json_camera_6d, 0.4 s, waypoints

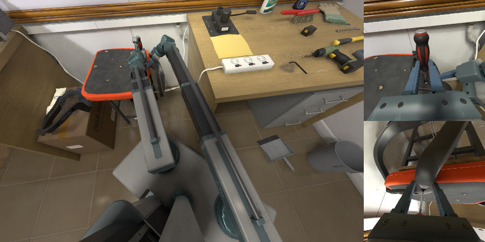R -234 -422 907, -63 15 76, -27 87 -40, 47. L -270 -473 828, -12 -67 73, 99 -12 5, 20. Camera 1211, 0 -45 -89
{"right": {"position": [-0.234, -0.422, 0.907], "rotation": [0.723, 0.461, 0.514, -0.274, 0.875, -0.400], "gripper": 0.047}, "left": {"position": [-0.270, -0.473, 0.828], "rotation": [-0.051, -0.732, -0.679, 0.992, -0.117, 0.052], "gripper": 0.020}}

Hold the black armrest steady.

{"right": {"position": [-0.233, -0.423, 0.908], "rotation": [0.716, 0.475, 0.511, -0.291, 0.869, -0.399], "gripper": 0.038}, "left": {"position": [-0.270, -0.472, 0.830], "rotation": [0.083, -0.729, -0.680, 0.973, 0.207, -0.102], "gripper": 0.000}}
